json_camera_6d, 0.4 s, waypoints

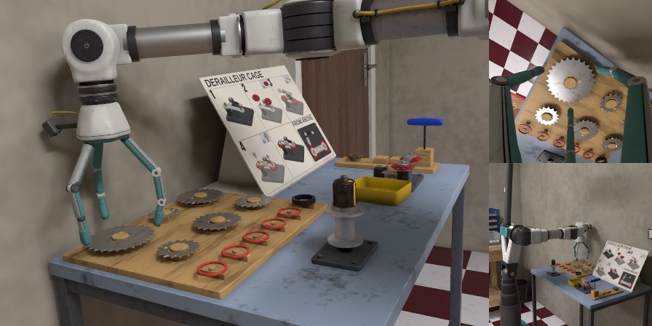R -215 101 815, 7 97 23, 47 -24 85, 121, tips 0 -67 200, 58 33 199, -58 34 200. Camera 322, -7 -97 -23
{"arm": {"position": [-0.215, 0.101, 0.815], "rotation": [-0.881, -0.045, 0.472, 0.468, -0.237, 0.851], "gripper": 0.121, "thumb": [0.000, -0.067, 0.200], "index": [0.058, 0.033, 0.199], "middle": [-0.058, 0.034, 0.200]}}

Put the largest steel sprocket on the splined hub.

{"arm": {"position": [-0.211, 0.122, 0.821], "rotation": [-0.881, -0.045, 0.472, 0.468, -0.237, 0.851], "gripper": 0.122, "thumb": [0.000, -0.068, 0.199], "index": [0.059, 0.033, 0.200], "middle": [-0.059, 0.034, 0.199]}}
